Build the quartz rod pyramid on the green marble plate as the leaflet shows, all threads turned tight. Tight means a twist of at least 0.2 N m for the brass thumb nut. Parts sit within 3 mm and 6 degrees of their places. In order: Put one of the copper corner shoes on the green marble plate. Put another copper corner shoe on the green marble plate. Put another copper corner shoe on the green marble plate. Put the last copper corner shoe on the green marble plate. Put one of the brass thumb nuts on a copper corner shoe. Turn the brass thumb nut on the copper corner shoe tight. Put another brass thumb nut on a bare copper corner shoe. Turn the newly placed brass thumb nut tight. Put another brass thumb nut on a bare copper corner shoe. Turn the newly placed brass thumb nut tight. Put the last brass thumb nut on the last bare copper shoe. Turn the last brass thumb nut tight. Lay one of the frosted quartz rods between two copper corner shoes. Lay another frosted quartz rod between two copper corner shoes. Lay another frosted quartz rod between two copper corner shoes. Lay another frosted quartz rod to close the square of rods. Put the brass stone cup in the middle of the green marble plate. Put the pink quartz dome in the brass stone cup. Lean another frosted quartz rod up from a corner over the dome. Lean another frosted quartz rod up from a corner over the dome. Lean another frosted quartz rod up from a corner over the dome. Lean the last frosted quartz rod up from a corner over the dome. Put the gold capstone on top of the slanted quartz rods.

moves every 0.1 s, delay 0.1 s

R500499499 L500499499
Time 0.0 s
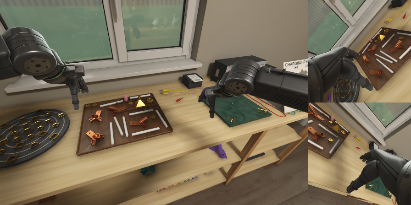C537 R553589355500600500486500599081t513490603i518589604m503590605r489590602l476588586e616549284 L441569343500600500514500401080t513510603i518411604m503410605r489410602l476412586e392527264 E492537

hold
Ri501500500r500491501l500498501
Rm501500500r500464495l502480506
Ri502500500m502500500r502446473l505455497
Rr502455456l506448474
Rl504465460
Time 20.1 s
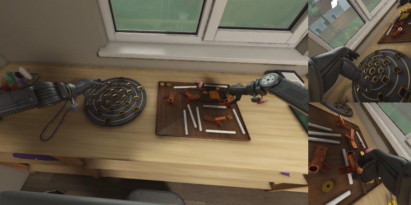C553 R600643359496600496435501576022t512521605i520555606m505556605r491536547l482535542e616573275 L439618349517594530454534418080t513510603i518411604m503410605r489410602l476412586e378557263 E504552

B500459501
B501453501
B501448501
B500443500
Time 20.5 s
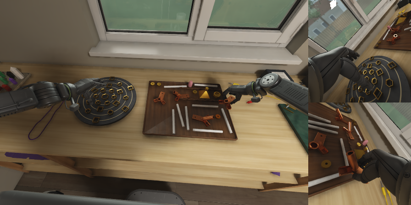C553 R600643359496600496435501576022t512521605i520555606m505556605r491536547l482535542e619573275 L438618349517594530454534418080t513510603i518411604m503410605r489410602l476412586e381557263 E504552

B500439500
B501435500
B501432501
B500430501
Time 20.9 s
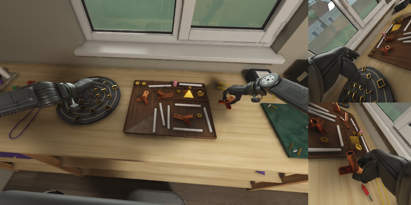C553 R599643359496600496435501576022t512521605i520555606m505556605r491536547l482535542e615573276 L438618349517594530454534418080t513510603i518411604m503410605r489410602l476412586e377557263 E504552

B500428501
B501427501
B501426501
B500426500
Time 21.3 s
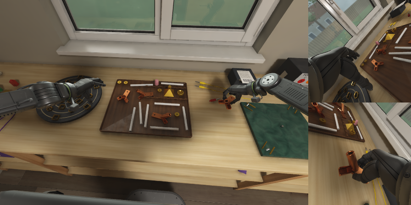C553 R599643359496600496435501576022t512521605i520555606m505556605r491536547l482535542e615573276 L438618349517594530454534418080t513510603i518411604m503410605r489410602l476412586e377557263 E504552

B500427500
B501429501
B501431501
Rt502530489i498483494 B500433501
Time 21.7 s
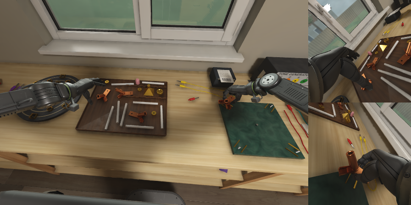C553 R599643359496600496435500576022t512521605i520555606m505556605r491536547l482535542e615573276 L438618349517594530454534418080t513510603i518411604m503410605r489410602l476412586e376557263 E504552

B500436500
B500440500
B500445500
B500450501
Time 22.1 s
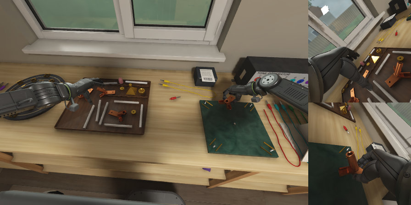C553 R599643359496600496435500576022t511521605i520555606m505556605r491536547l482535542e615573275 L438618349517594530454534418080t513510603i518411604m503410605r489410602l476412586e376557263 E504552

B501455501
Rt505531488 B501461501
B500467500
B500473500
